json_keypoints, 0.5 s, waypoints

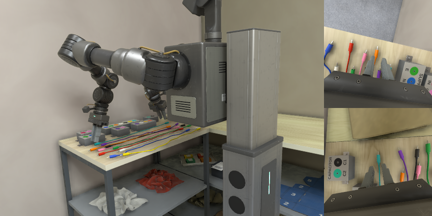R 606 -217 52, 10 -46 -88, -97 -23 0, 23. L 515 292 50, 0 30 -95, 100 3 1, 19. Base. Camera -517 761 380, 74 -64 -18, -66 -75 -5
{"right": {"points": [593.4, -161.7, 157.6, 626.8, -211.7, 51.5, 585.0, -221.4, 51.6]}, "left": {"points": [515.4, 255.0, 164.2, 534.5, 292.2, 50.1, 495.1, 291.0, 49.8]}, "base": [0.0, 0.0, 0.000]}

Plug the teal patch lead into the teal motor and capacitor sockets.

{"right": {"points": [593.7, -163.1, 157.4, 627.1, -213.0, 51.3, 585.3, -222.6, 51.4]}, "left": {"points": [564.1, 174.8, 169.9, 586.8, 228.1, 63.0, 547.4, 230.4, 63.1]}}
